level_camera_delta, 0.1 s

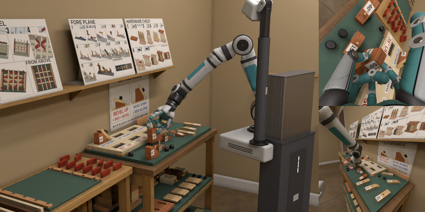R -26 556 1932, -51 69 -51, -73 -4 69, 35, tips 0 -21 147, 110 -35 131, 16 22 148, -16 23 147, 20 6 93. Base. Camera 1473, 0 22 98, 100 0 0

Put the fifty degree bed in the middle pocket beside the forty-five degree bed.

R498499501500500500485t500510495i502499498m498491497r501492497l500500500 B500500500
